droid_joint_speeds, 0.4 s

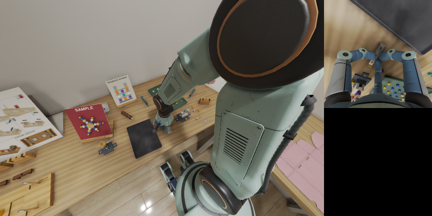R joints -7 5 138 -4 26 9, 284 34 13, 0 -1 -100, 100 2 0, 10, tips 0 -15 133, 10 6 132, -10 6 132. Torso joints 166. Base. Head -28 55. Camera 44 176 605, 51 -27 -82, -47 -88 0

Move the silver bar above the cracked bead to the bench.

[0.00, 0.07, 0.01, -0.01, -0.08, 0.01, 0.94, 0.000, 0.000, 0.000, 0.000, 0.000, 0.000, 0.000, 0.000, 0.000, 0.000, 0.000, 0.000, 0.000, 0.00, 0.00]
